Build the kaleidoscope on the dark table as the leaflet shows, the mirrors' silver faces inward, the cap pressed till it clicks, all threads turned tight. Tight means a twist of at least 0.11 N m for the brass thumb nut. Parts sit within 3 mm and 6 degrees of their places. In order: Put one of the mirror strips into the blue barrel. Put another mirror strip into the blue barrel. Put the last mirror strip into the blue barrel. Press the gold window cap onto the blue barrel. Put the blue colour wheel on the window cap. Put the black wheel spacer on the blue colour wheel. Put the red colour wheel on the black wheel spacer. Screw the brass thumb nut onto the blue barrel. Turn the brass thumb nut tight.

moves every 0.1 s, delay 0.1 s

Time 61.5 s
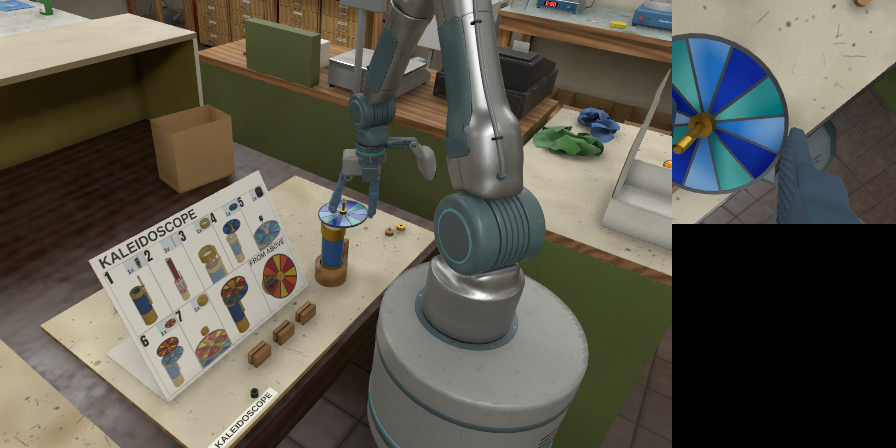C535 R525665505505600500600495495079e541520459

R500499499
hold
hold
R501497499
R501494499
R502487499
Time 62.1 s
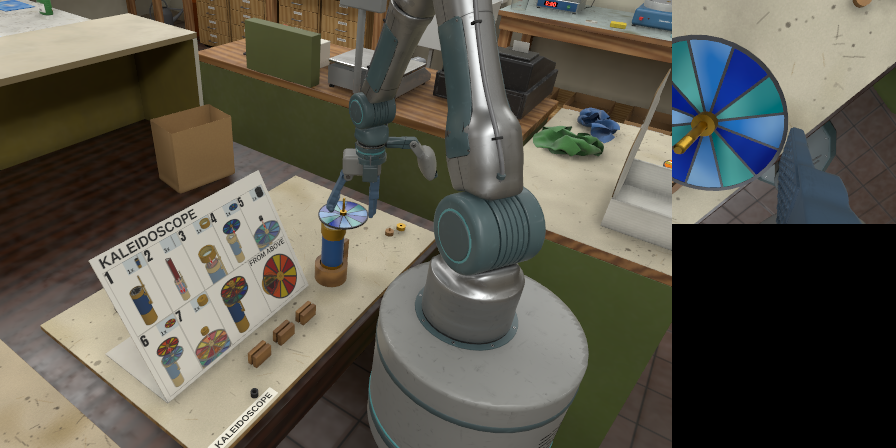C535 R525665505505600500600495495078e541520459

R501480498
R496473495500501501500
R487471492501503502500
R475472484502506502500
R466477475503508503462
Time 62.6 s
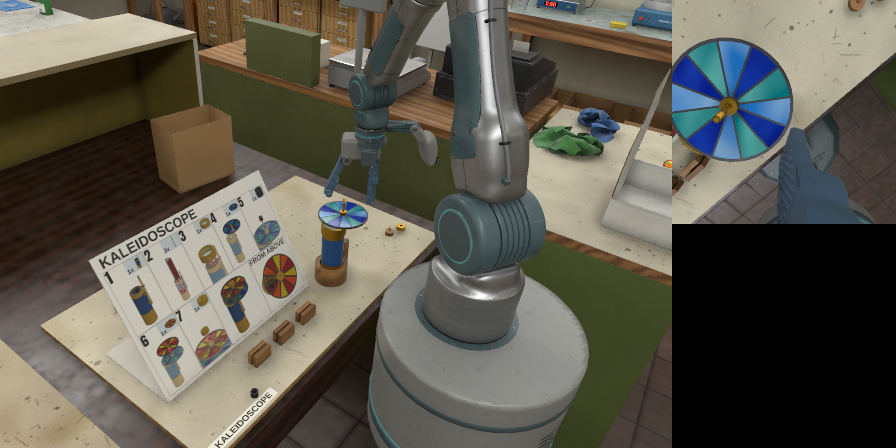C535 R522653503504600501600497492078e544516450

R459483465504510506500
R457489457504511508500
R458494450504512509500
R459497447503512509500
R462501445501512508500
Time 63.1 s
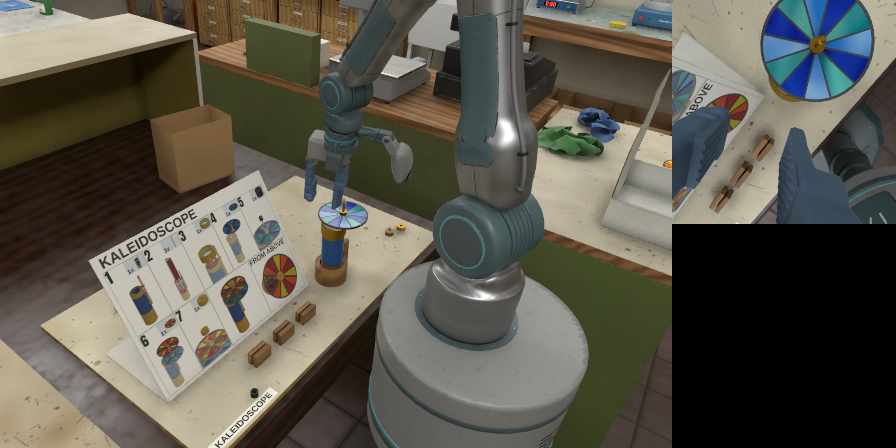C535 R501647483494599509596509473040e544510433

R464504444499512507500
R466508443497511506500
R469512442495511505500
R472517441494511504500
R473521442494512503500
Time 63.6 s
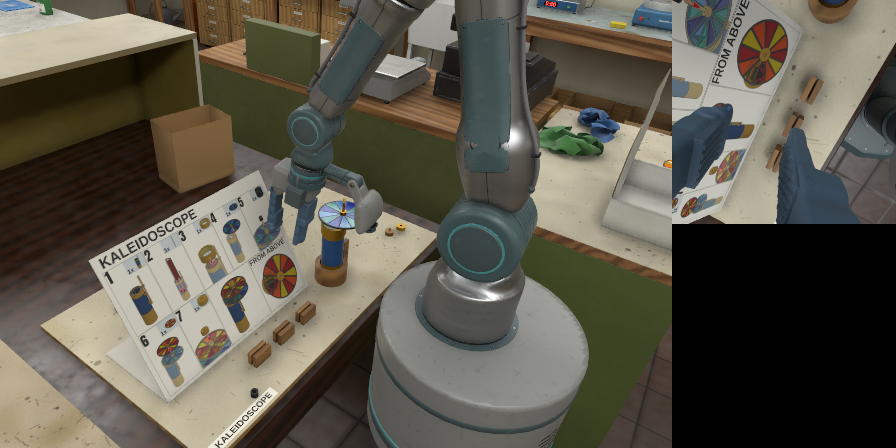C535 R484651455486599509587516453040e541509424

R477527443492512500500
R480532444491511497500
R484537447489511494500
R488542450489511491500
R493547454488512488500
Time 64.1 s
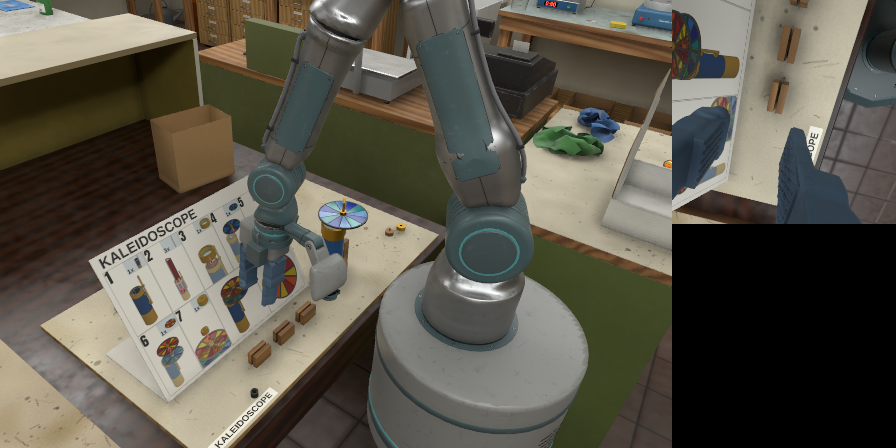C535 R473667427492600498576505435040e520516421

R496550459488511486500
R499547466489510487500
R502541474490509489500
R503530482493506492500
R503520490495504494500
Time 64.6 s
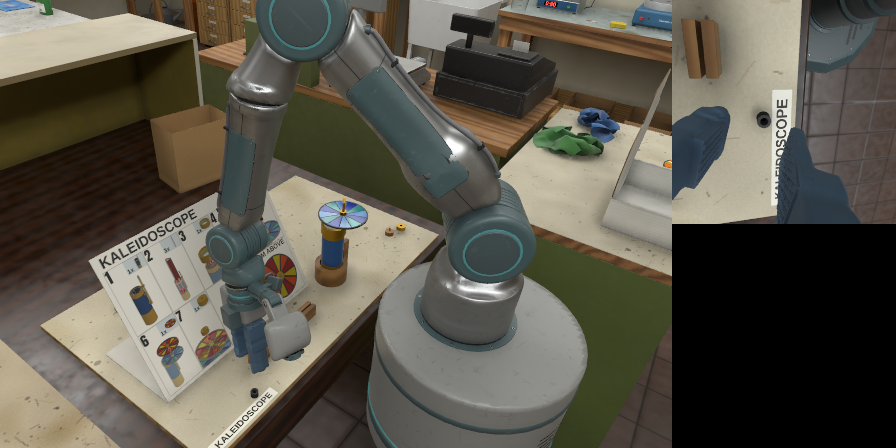C535 R471690409513597481561477424040e491535419

R502510495
hold
hold
hold
hold
R501499501
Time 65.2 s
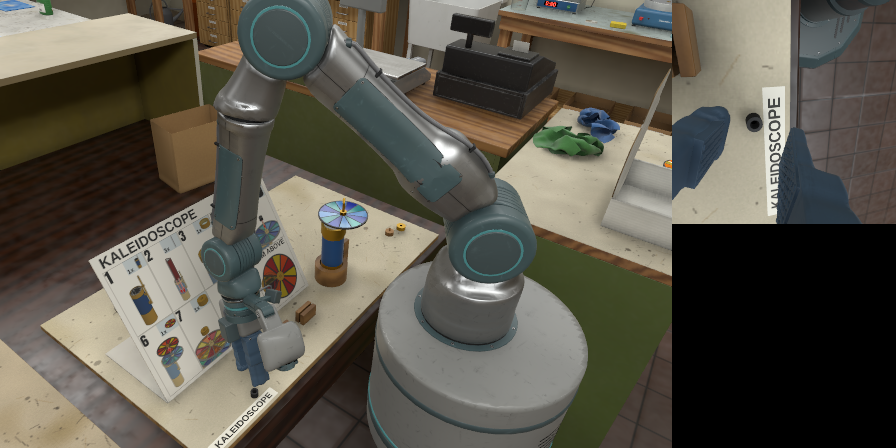C535 R472694407516596478558472423040e485541419

R502499502
hold
hold
hold
R500505499500500500484
R499512499
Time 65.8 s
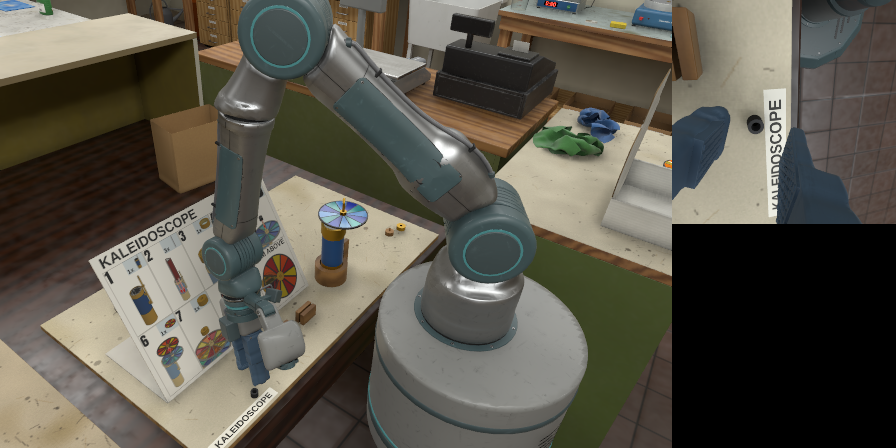C535 R472694408516596478558472423040e485541419

R498521499
R497526499
R499524499
R500517500
R501509501
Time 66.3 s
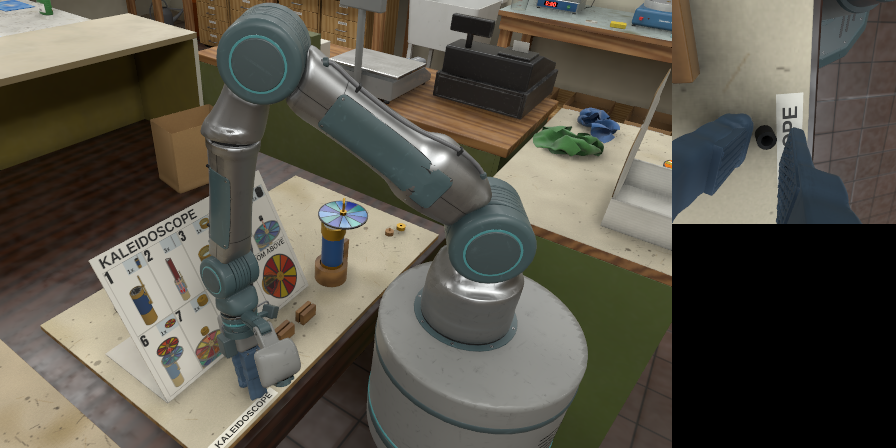C535 R470705407517596478558472423024e478550419

R501505501
hold
R502503499500500500487
hold
hold
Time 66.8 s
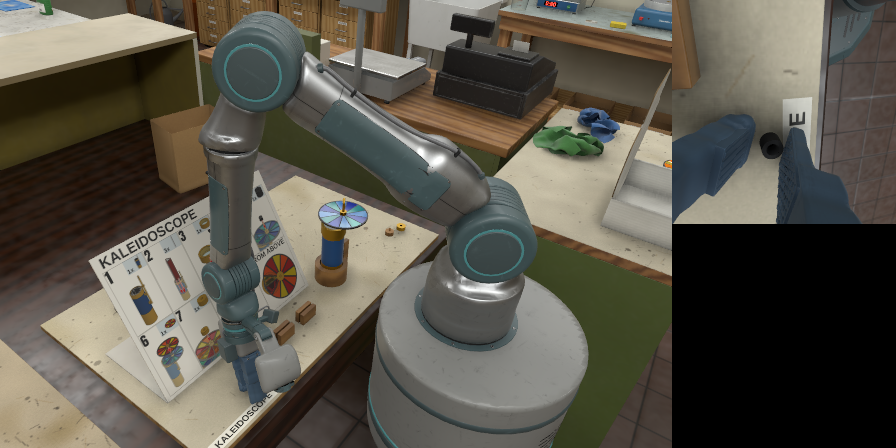C535 R470707408516596479558473423023e476552419

hold
hold
hold
R501500500500500500495
hold
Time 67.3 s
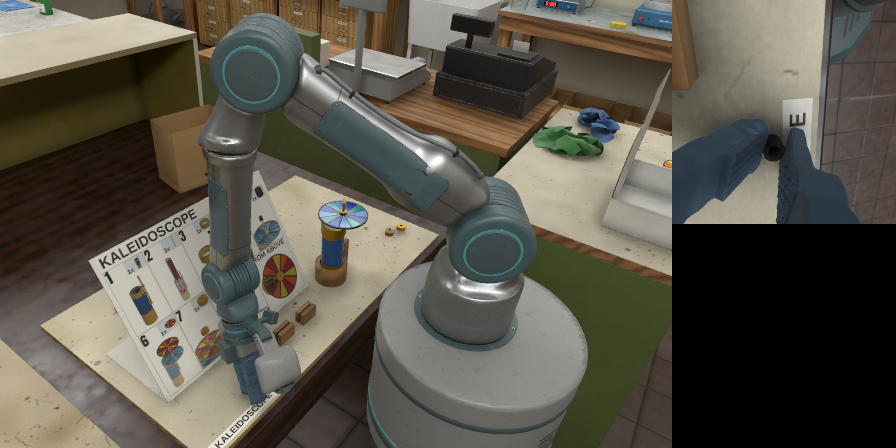C535 R470707407516596478558473423014e476552420

hold
R501497500
R502493501500501500500
R504485507501505500500
R506476514502510500500
R511468524504517500500
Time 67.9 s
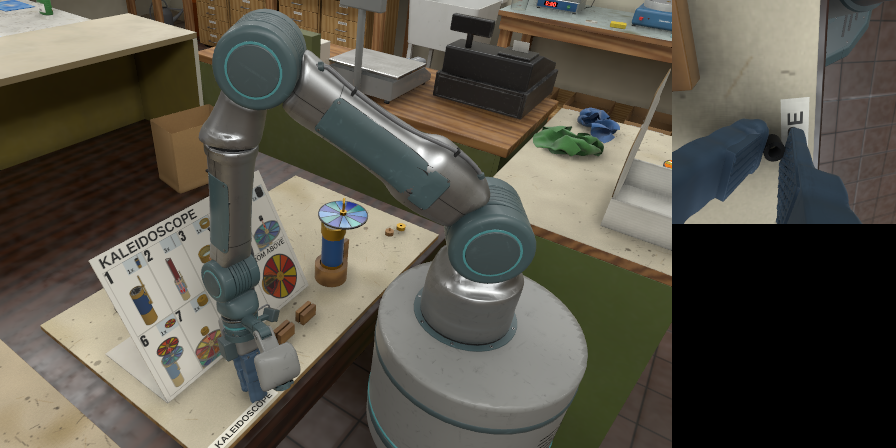C535 R470705408516596478556473422014e478550420

R514463533506523500500
R517460541507529500500
R519459546507533500500
R520460548506534500500
R521461549506534500500
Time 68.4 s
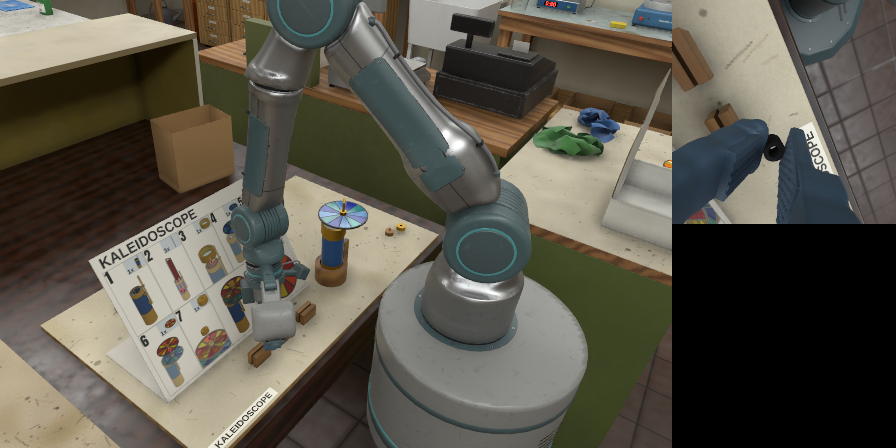C535 R477687426506598482517481403014e496532431

R521462550505535500500
R521462552504535501500
R521464553503535502500
R522465553503535502500
R522467553502535503500
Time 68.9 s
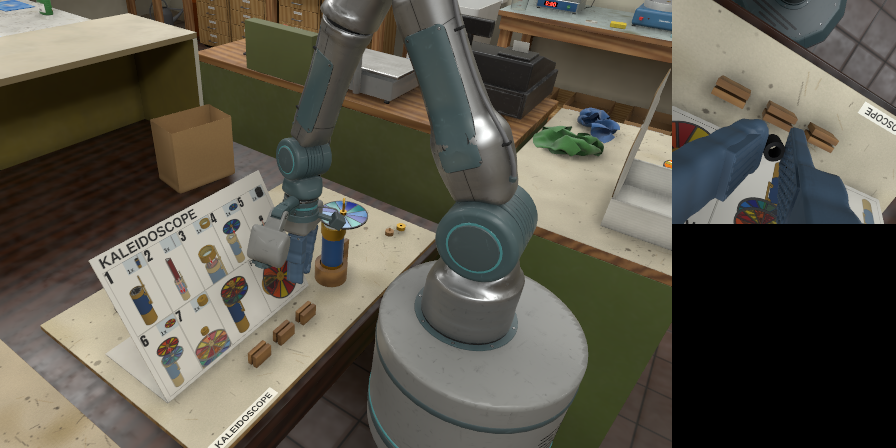C535 R487667452494599488458487410014e523517437

R522468555501535503500
R522471556500535503500
R522475557499535504500
R523482558498535505500
R523489558498534505500
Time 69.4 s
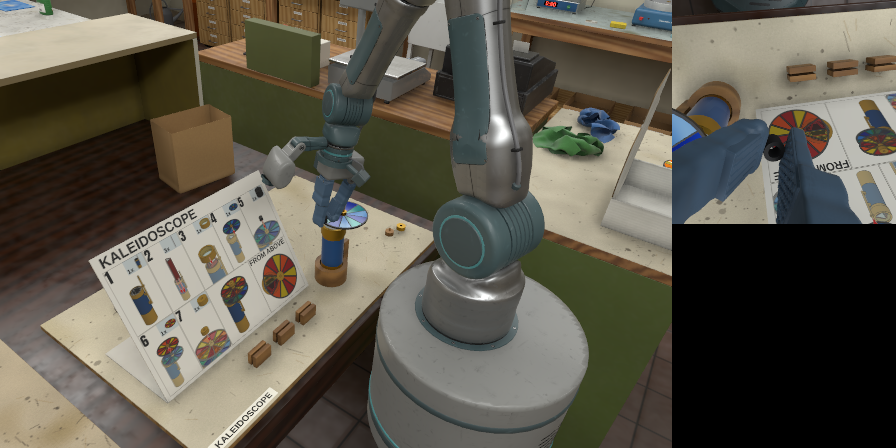C535 R498652480482598495414482452014e541512438

R520498552498531504500
R517505543497526504500
R512508530498519503500
R508508518499512502500
R503504507500506501500
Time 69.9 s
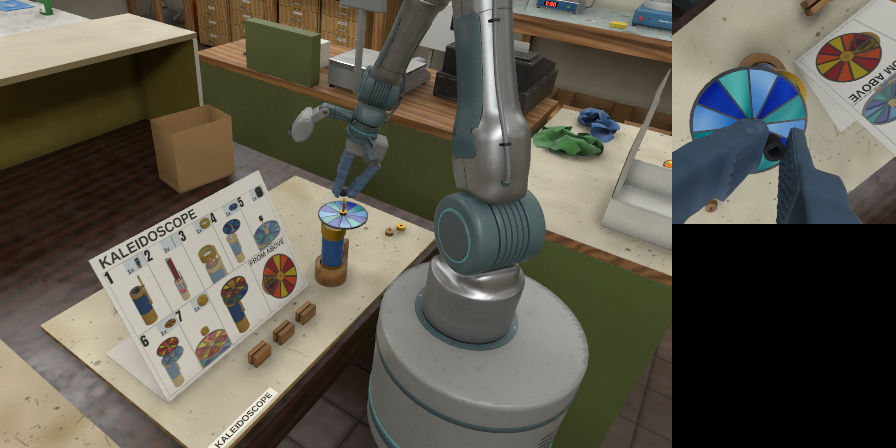C535 R507652504473596500404473500014e546515450

hold
hold
hold
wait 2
R499499497
hold
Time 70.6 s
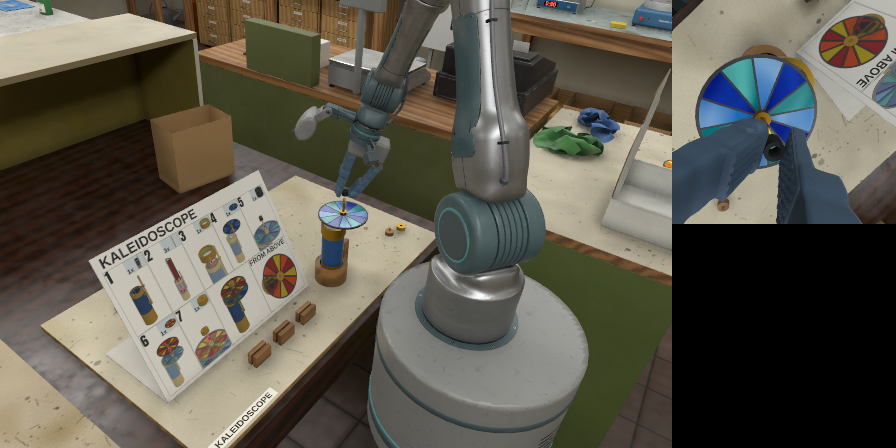C535 R508653507472596501404472505014e546516452

hold
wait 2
R500500499
R500501499
R500503499
R500504499
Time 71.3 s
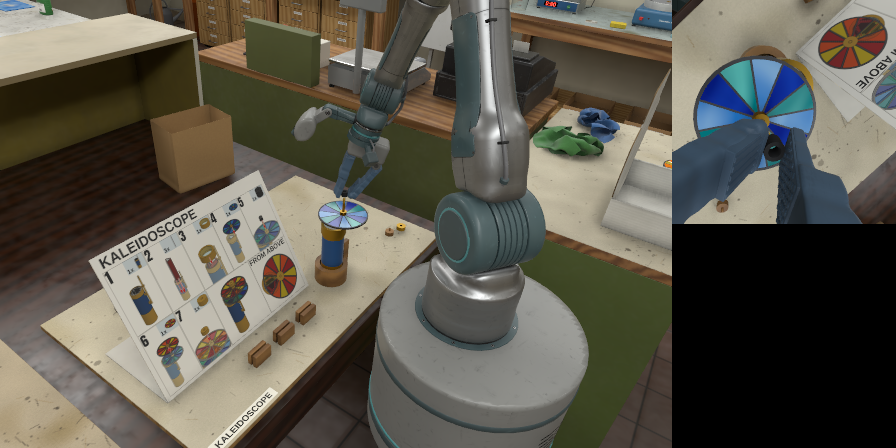C535 R507653506472596501404472505014e545516452

R500504499
R500504499
R501504499
R501504499
R500504499
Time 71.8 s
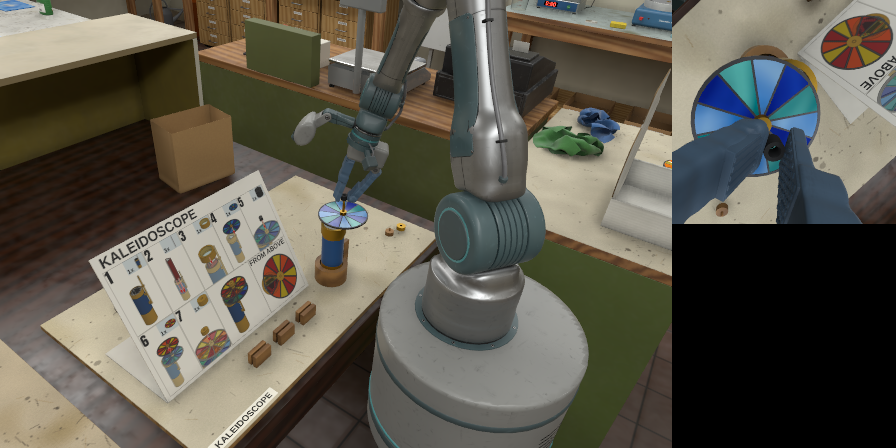C535 R507656506472596501404472505014e545517454

R500505498
R500505498
R500504499
R500504499
R500504499
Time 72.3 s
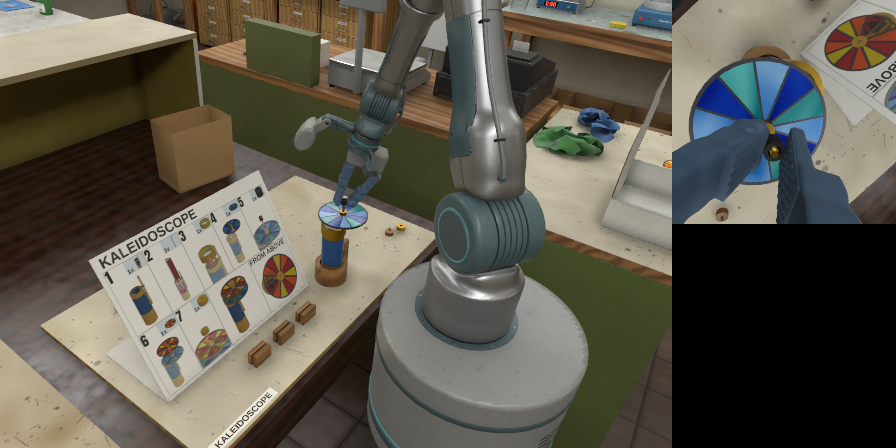C535 R507659506472596501404472505014e544518456

R500503499
R500502499501500500511
hold
R500499498500500500500
hold
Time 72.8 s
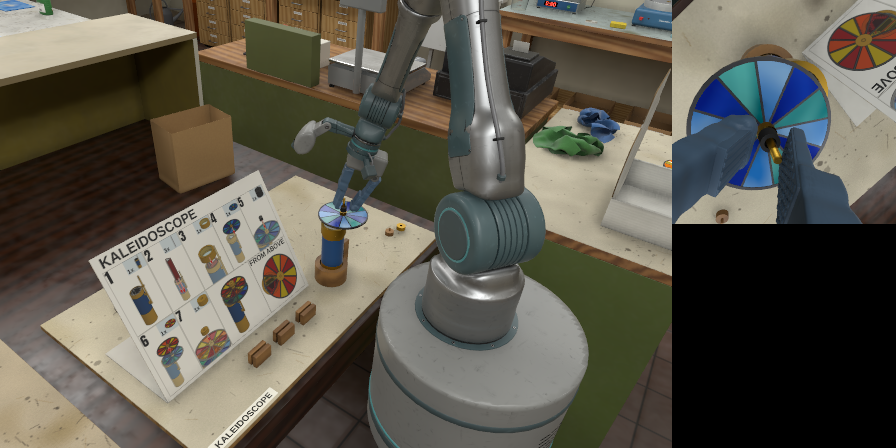C535 R507661507472596502404472505025e543519458

hold
hold
R500497499
R499493499
R497485500
R495477502502499499500
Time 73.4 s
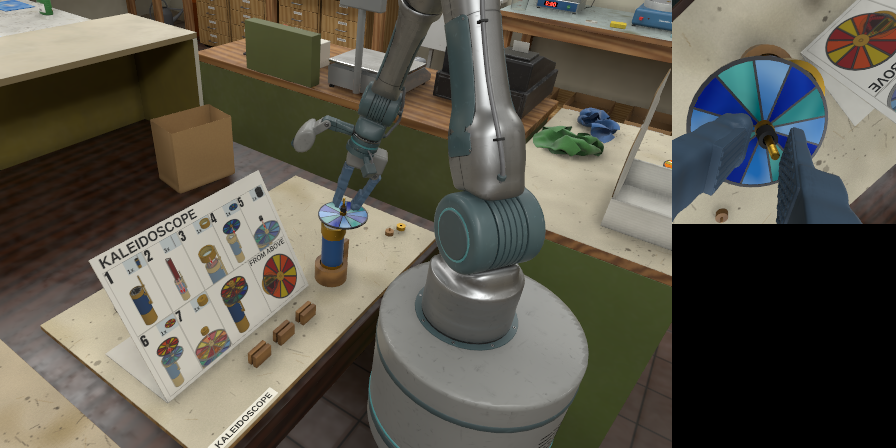C535 R507659507472596501404472505025e543519457

R491466507504499498500
R487457512505498498500
R479451518508497497500
R471450521510496497540
R460453520511496498540
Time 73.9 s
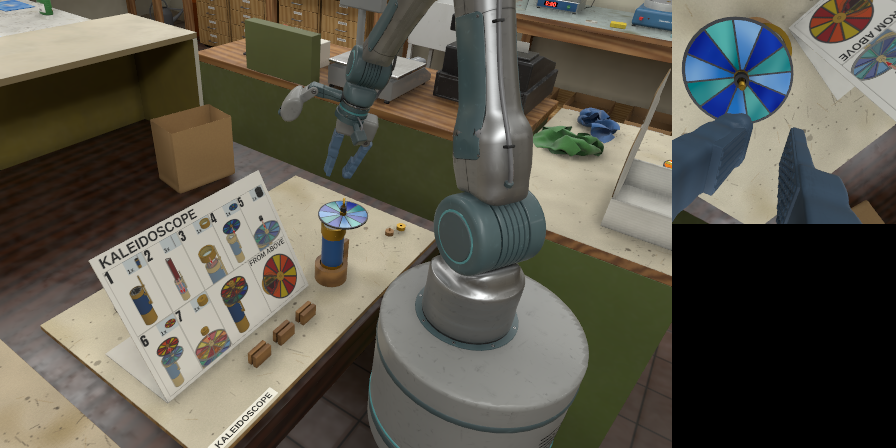C535 R500640513476597510403476499025e545514445

R452458517511495499540
R445468511511495500540
R440476505511495502532
R436486499509495504500
R434493494507494505500
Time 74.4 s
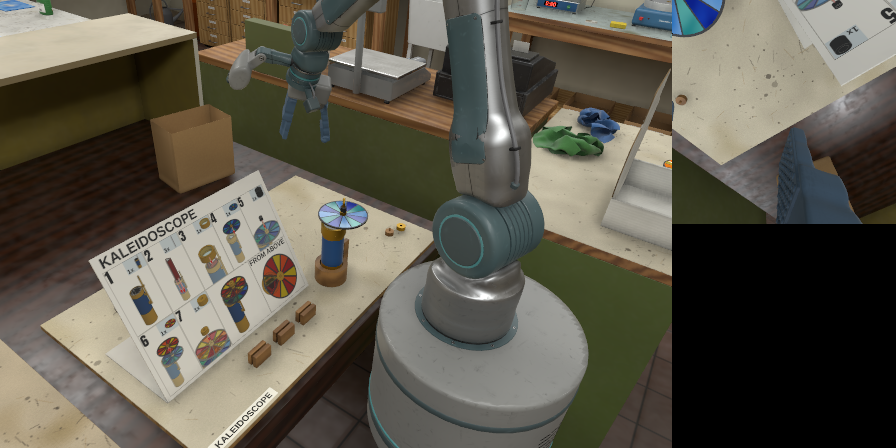C535 R473622520475593526403478487078e540513439

R433503490505494505500
R435510486503494504500
R437516482501494504500
R439520479500493503500
R442525476499493503500
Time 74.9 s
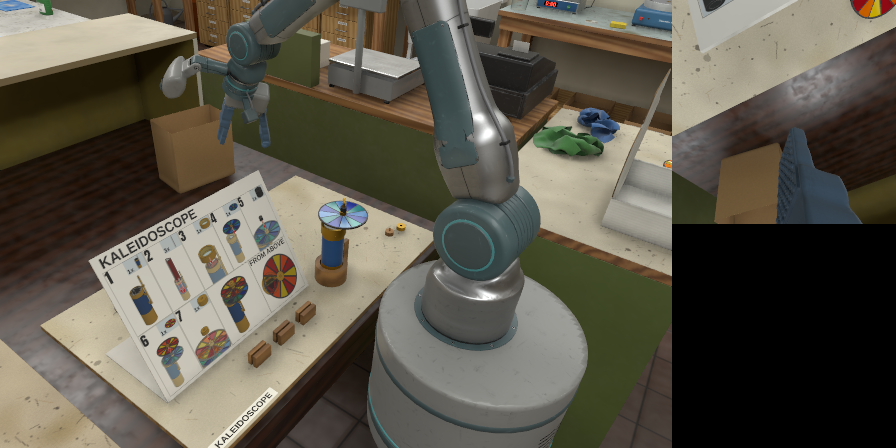C535 R439626513467590528407473476078e525518442

R444529475499494503500
R447533473499495503500
R450535472498495502500
R454539470496496500500
R457541470494498498500
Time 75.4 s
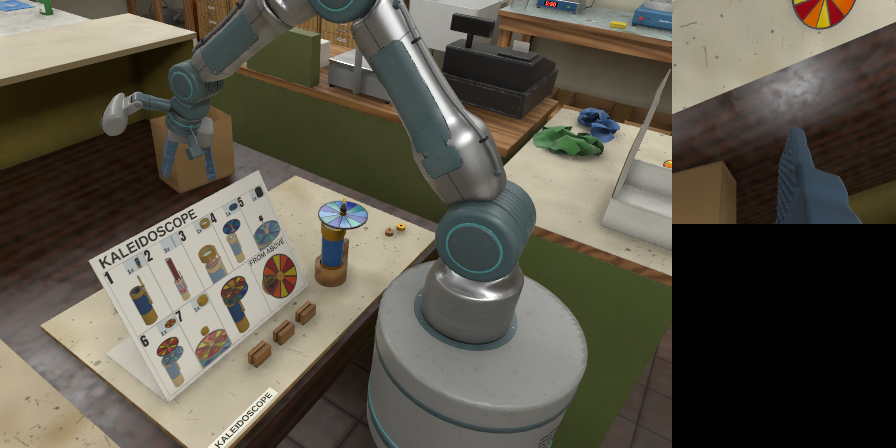C535 R411642500462590523410470468078e505530445

R460545468493499495500
R464546467492499493500
R469549465491499491500
R473550465491499490500
R477551464492499490500
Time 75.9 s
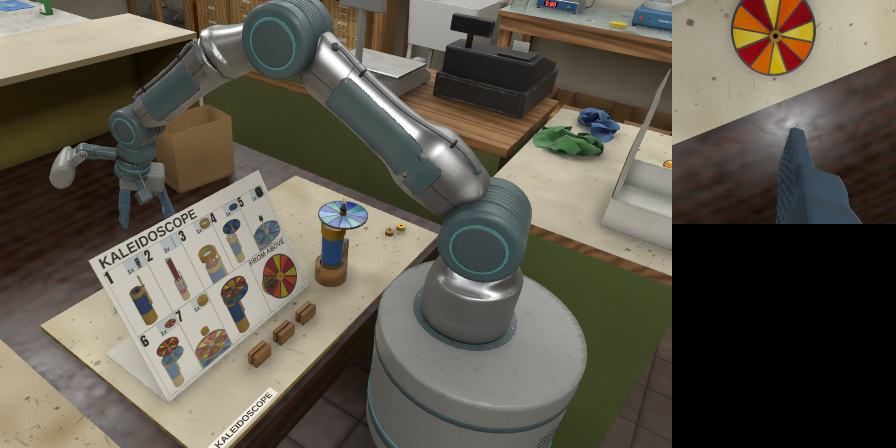C535 R391666483474596510407478470078e484550445

R481551465493499490500
R486547468494500490500
R490541472496500491500
R495529480497500494500
R498518487498500497500
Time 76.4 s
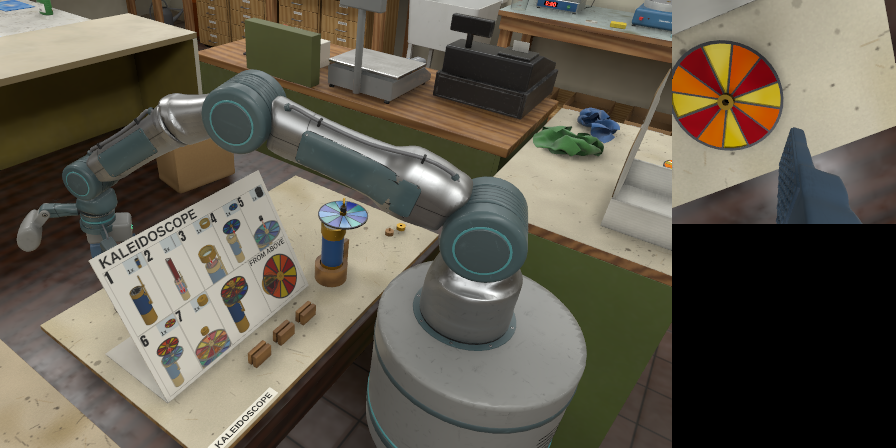C535 R382690467493600500405493471078e468578442

R500506494499500499500
R501501497
hold
hold
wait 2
R502498501
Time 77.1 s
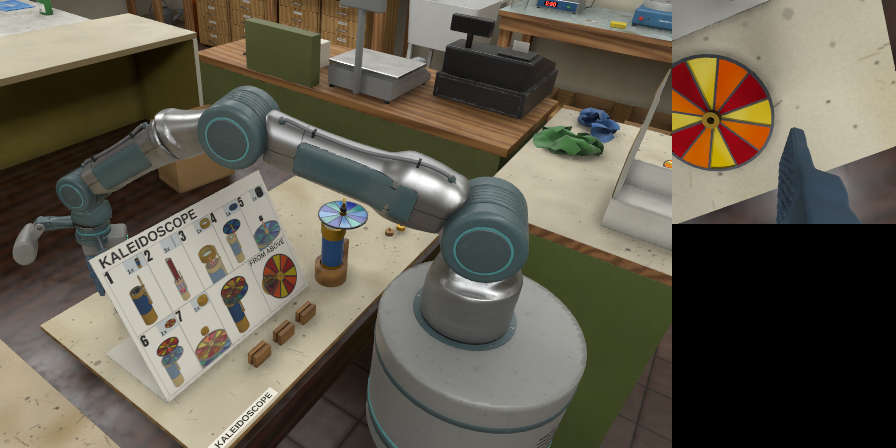C535 R382694464495600499404495471078e466584440

R503498502
hold
hold
hold
R501504502
R501511504
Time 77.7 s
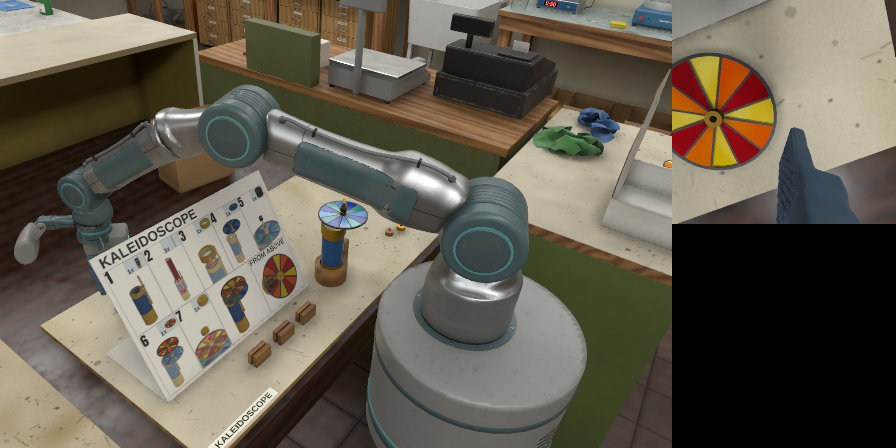C535 R382694465495600499404495471078e466584441

R500520507
R500525507
R501523505
R503516502
R503508501
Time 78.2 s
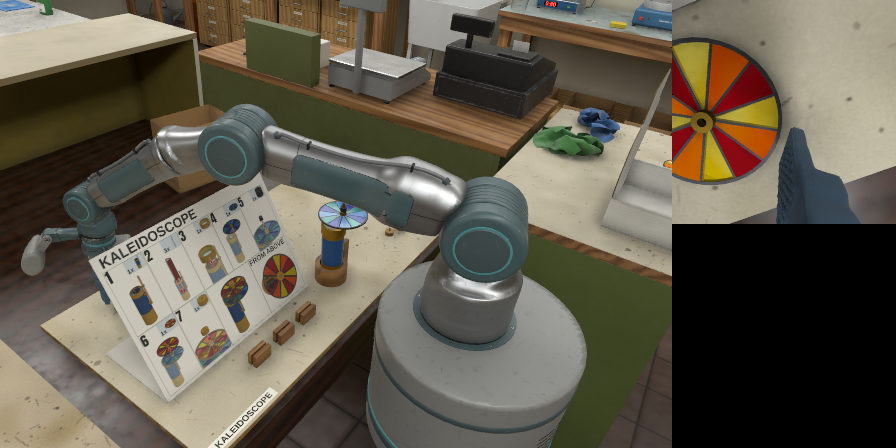C535 R381704467495600499404495471078e464594442

R503504500
R502501500
hold
R502499500500500500482
hold
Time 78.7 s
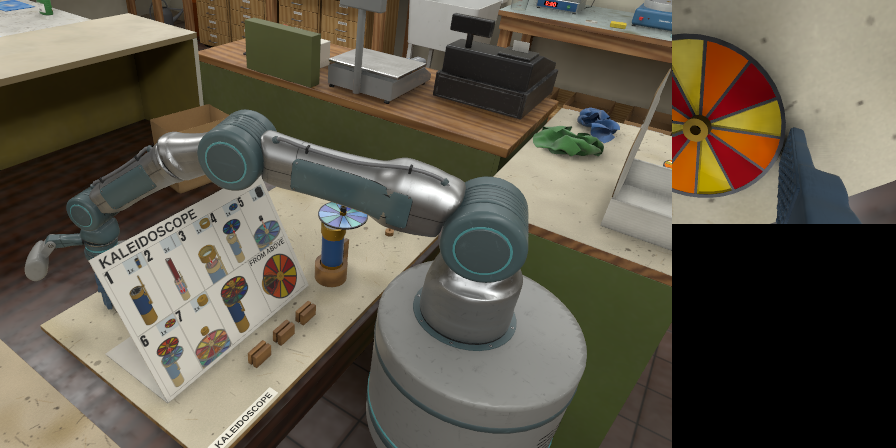C535 R382707468495600499404495471078e464595443

hold
hold
hold
hold
R502495500499500501493
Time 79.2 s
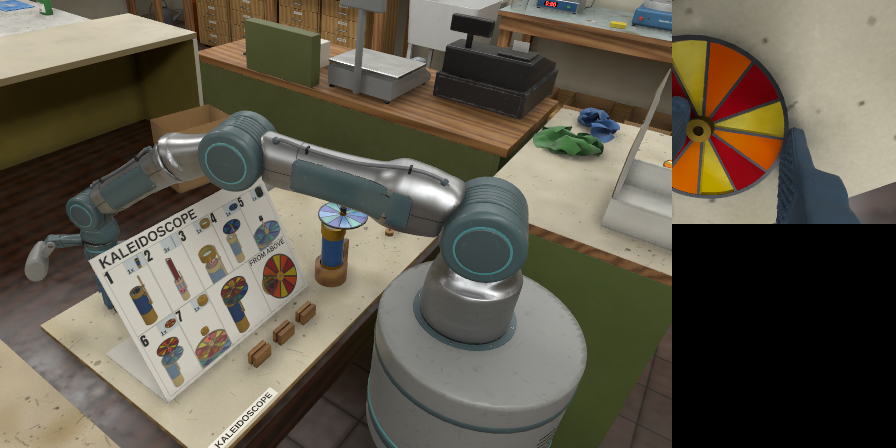C535 R382707468495600499404495471065e464596443

R502491501500499501504
R502481505501497502500
R502472509502494503500
R504459516503489505500
R507452522505485507500
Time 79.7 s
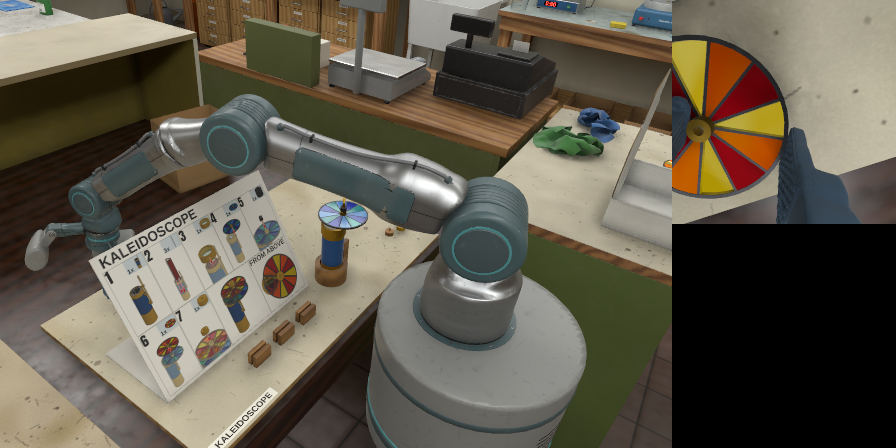C535 R382699470492600500407492465065e465589443

R511445528507482508500
R516444531509480508500
R521444531511479508500
R526446530512479508500
R531448528514479507500
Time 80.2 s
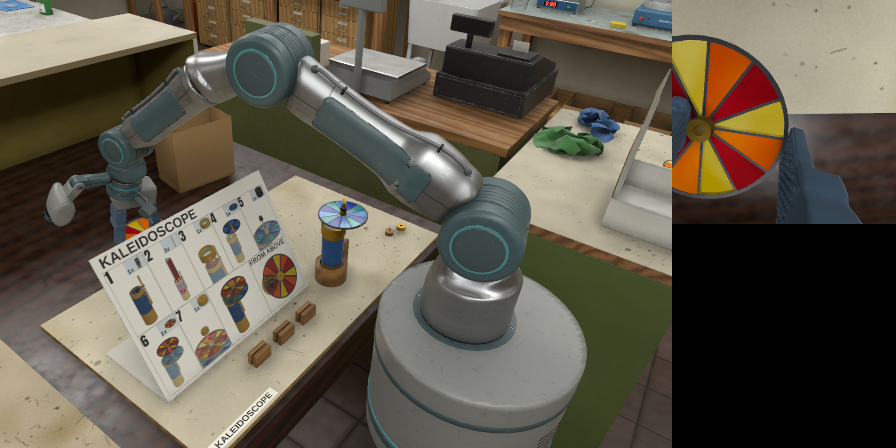C535 R389672485475596509426487434065e477561447

R535450528515479505500
R540453526515480503500
R543455525514481501500
R547458524513481498500
R550461523513481495500
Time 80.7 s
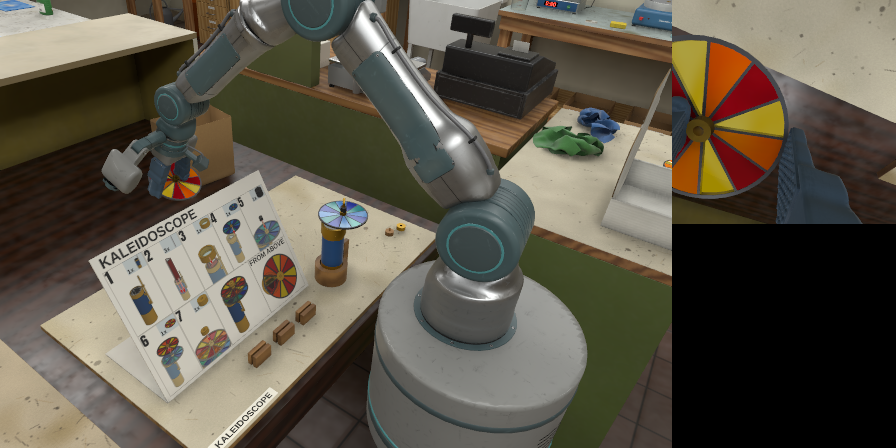C535 R408648499462590521456502410065e498536447

R553464520512481493500
R555467518511481491500
R558470517510481490500
R559473516510481490500
R561477514510481489500
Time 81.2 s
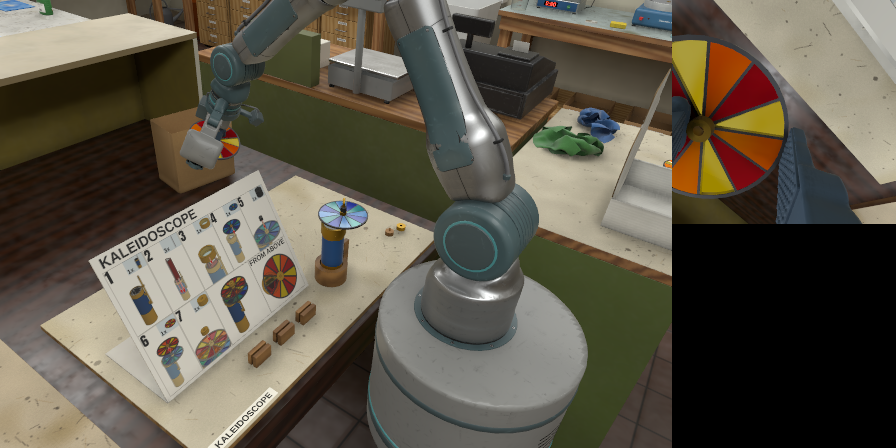C535 R436632509464590527491525404065e519521444

R563480511509481489500
R565485509508481488500
R566489507506481487500
R567495504503481485500
R567500501501480483500
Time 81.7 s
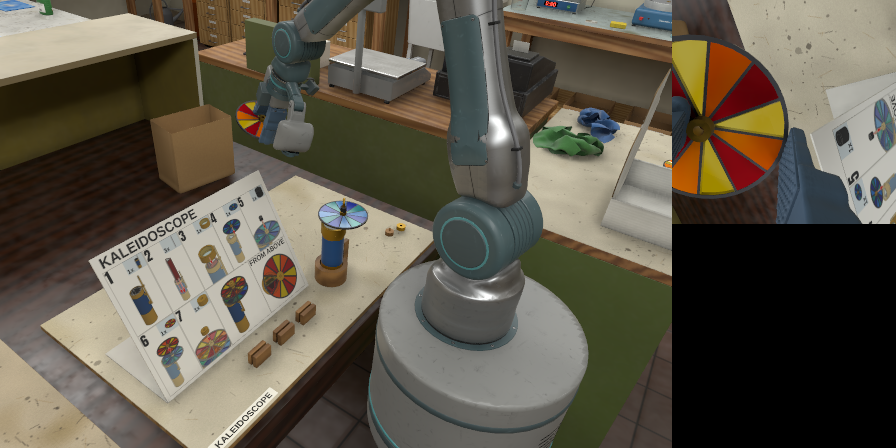C535 R468624514472592528530537412065e537513437

R566507497498480483500
R565513493496480483500
R563521489494479484500
R560527485493478485500
R554534482491478487500
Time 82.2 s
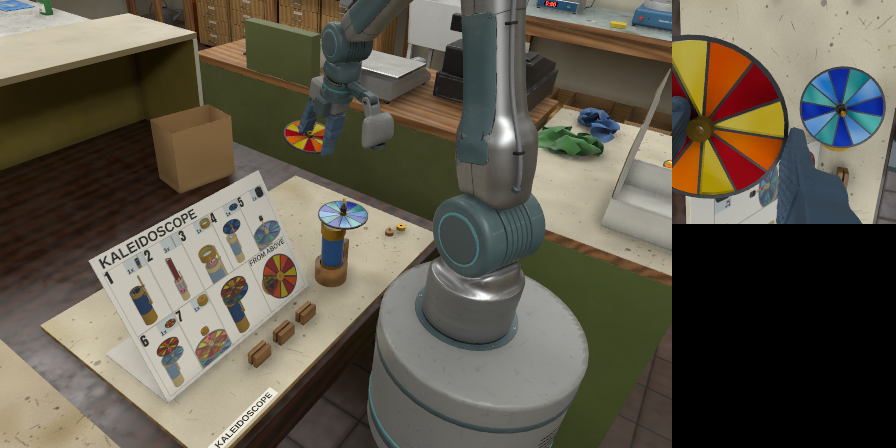C535 R501631512489598516569519430065e546511435

R548538480491479488500
R539538479491481491500
R530535480492484493500
R520526485494488495500
R512516490496492497500
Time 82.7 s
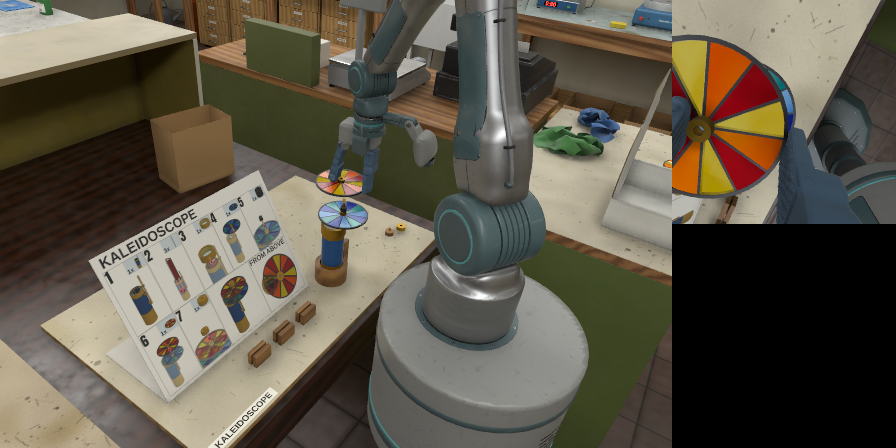C535 R522649502503600500590498456065e546513444

R506507494
hold
hold
R500498499500500500500
hold
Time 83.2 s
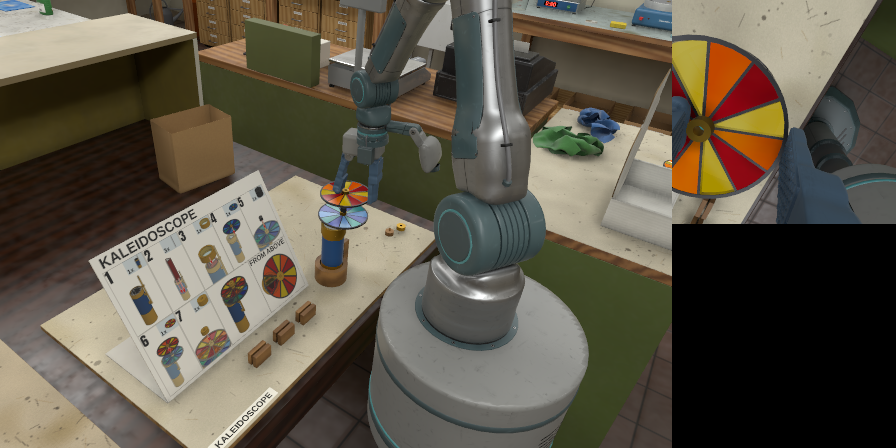C535 R524653501505600498592495461065e545515448

R500500499
R499501499
R499503499
R499504499
R500505498
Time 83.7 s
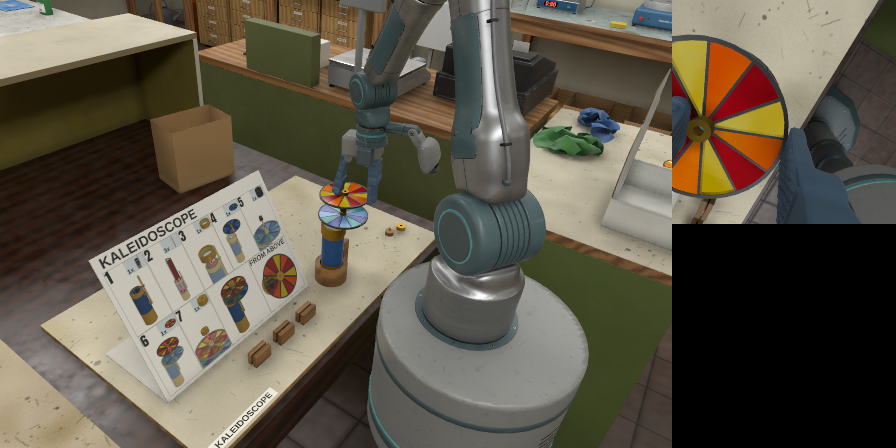C535 R524654501505600498592495461065e544515448

R500505498
R500504499
R501504499
R501505499
R500505499
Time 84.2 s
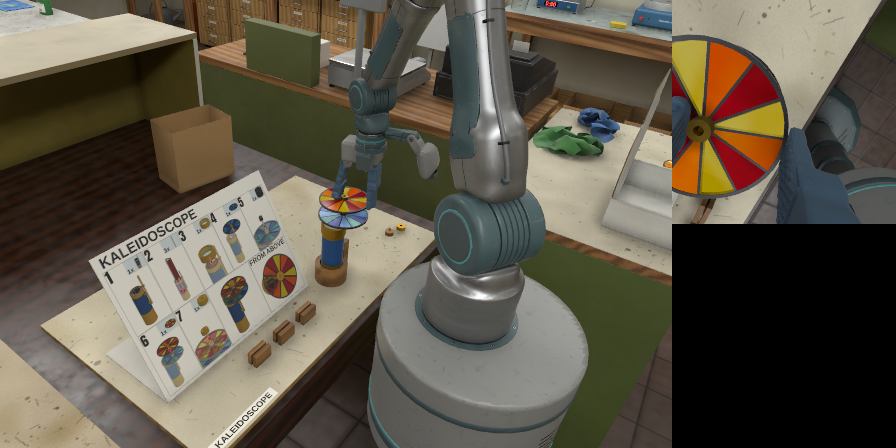C535 R524657501505600498592495461065e543516451

R500505499
R500504499
R500503499
R500502499500500500513
hold
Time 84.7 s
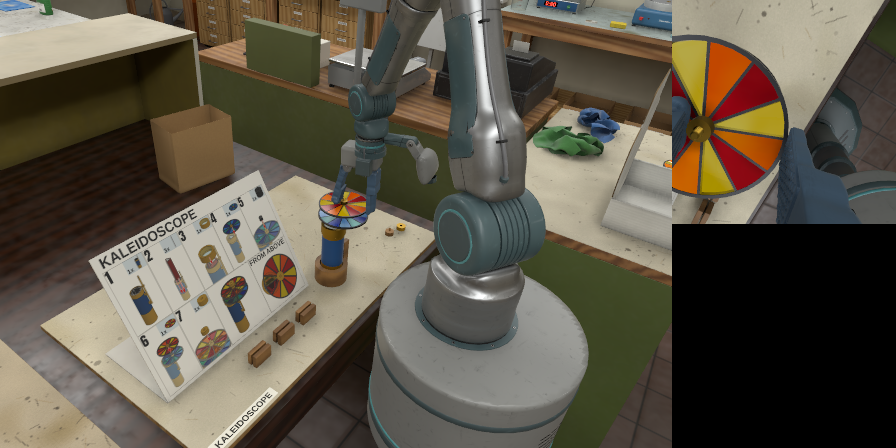C535 R524660501505600498592495461065e542517453

hold
hold
hold
hold
hold
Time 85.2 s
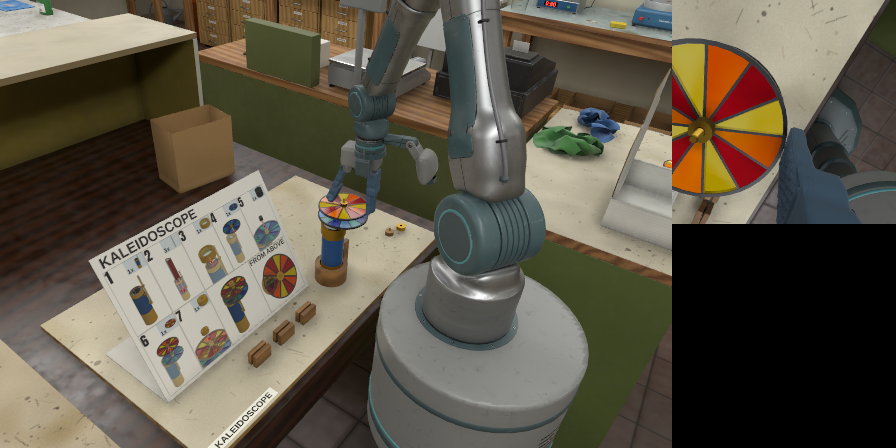C535 R524660501505600497592494461078e542517454

hold
R500500497
hold
hold
hold
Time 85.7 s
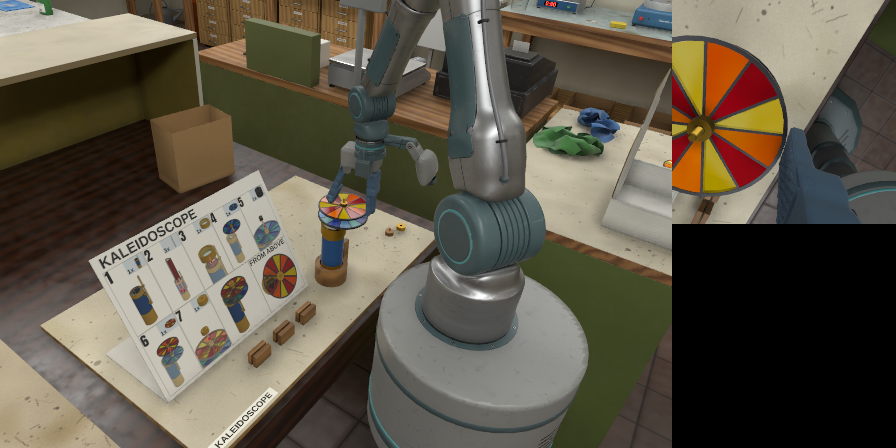C535 R524660500505600497592495461078e542518453

R500497498
R501494498
R502487499501500501500
R504481501502501501500
R508475506504502502500
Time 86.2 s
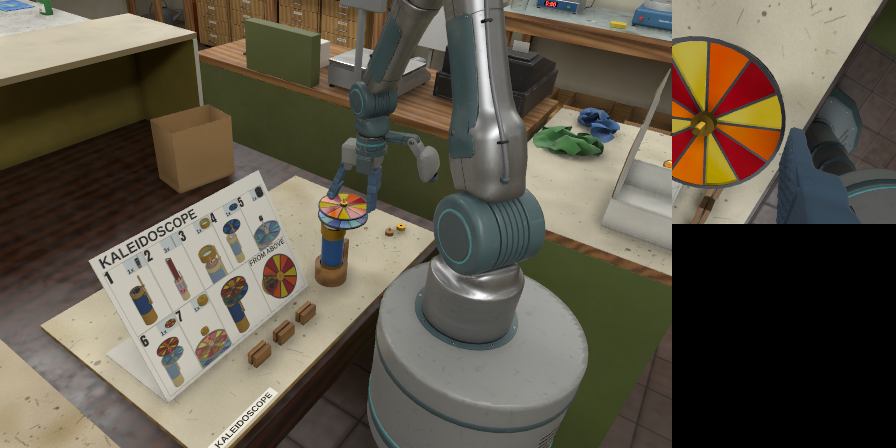C535 R524657501504600498592496461078e543516452

R512474514505503503467
R517482525508505504500
R521495534510506504500
R524512540510507504500
R526525543509507504500
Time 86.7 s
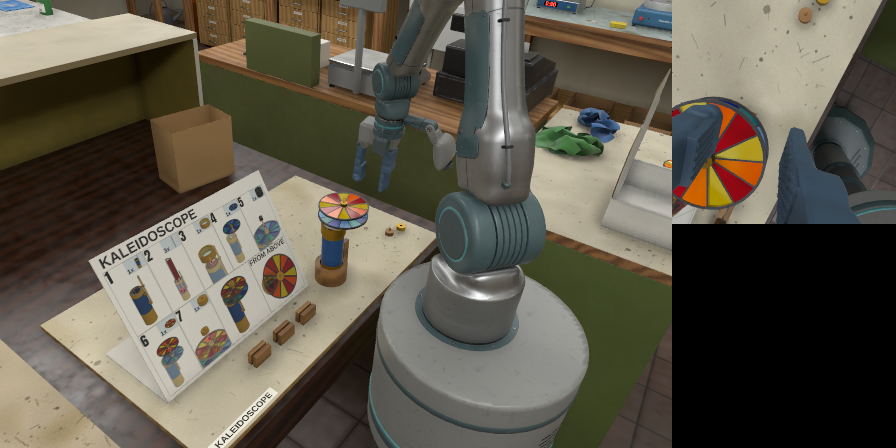C535 R532650512498599510589507454045e550513446

R527536542507508502500
R527541540504508500500
R525544537501508499500
R525546535498507499500
R524547532493507498500
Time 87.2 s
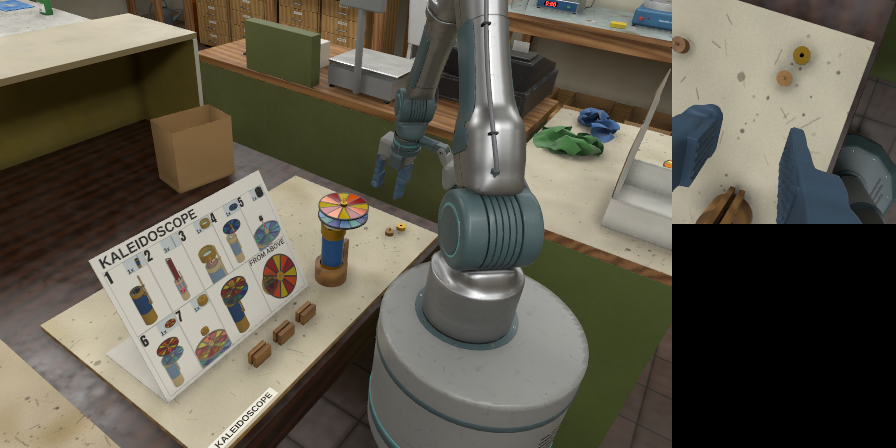C535 R545670534497599517581512443045e552524469

R523547530490508497500
R520542526489507496500
R516536521490506497500
R512525514493504498500
R507516508495503498500
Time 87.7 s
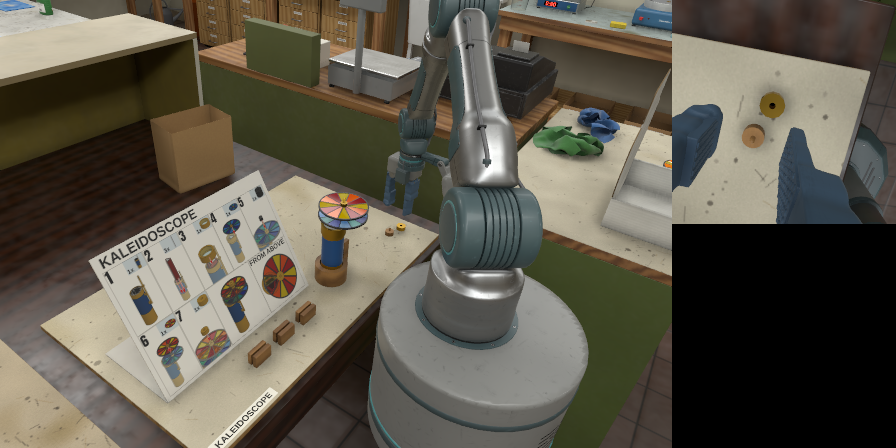C535 R555691548503600499574497433045e555547493

R503506503
hold
hold
hold
R500505498500500500489
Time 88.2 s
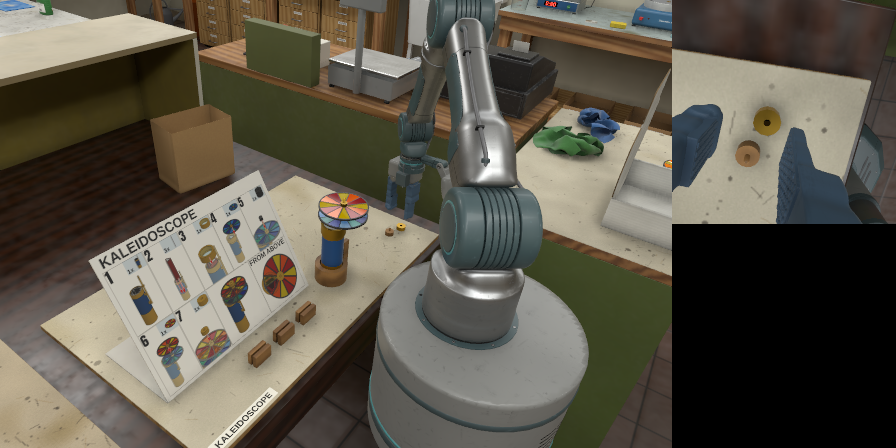C535 R556694550504600496573494432045e556553497

R501512498
R501521497
R501525498
R500524498
R500517499
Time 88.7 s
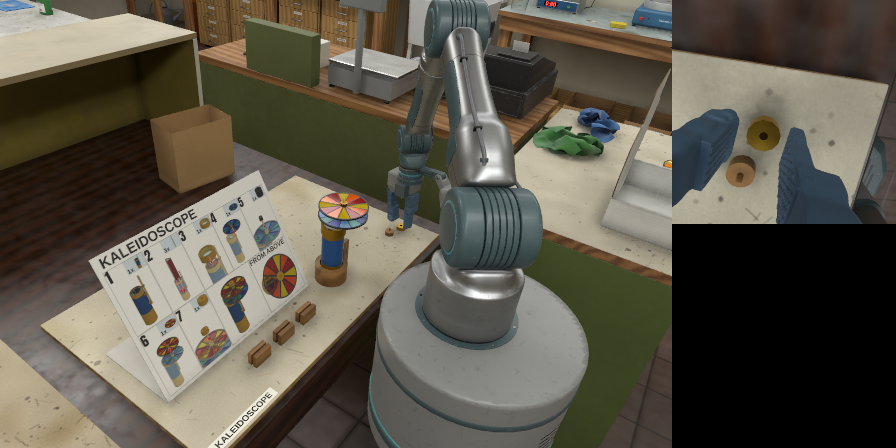C535 R557704549504600495573493432034e556558501

R499509499
R499504499
hold
R500501499501500500486
hold
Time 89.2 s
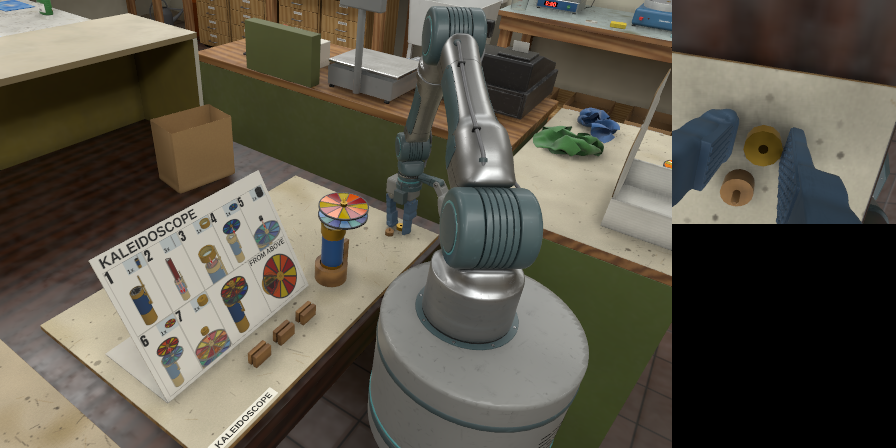C535 R556707549504600496573494432034e555562503

hold
hold
hold
hold
R500501499500500500496
hold
